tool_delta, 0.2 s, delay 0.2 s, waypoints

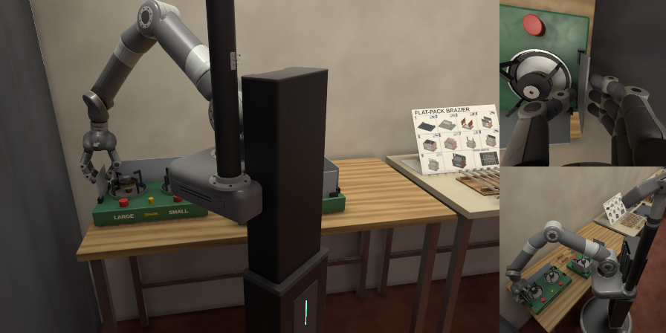R -571 511 1287, -13 99 -2, -98 -13 -17, 22, tips 0 -24 176, 30 21 178, 0 21 178, -30 21 178. Base. Camera 656, -1 36 93, 100 3 0

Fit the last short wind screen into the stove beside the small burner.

R500503480500500500501t500500499i500500500m500500500r500499500
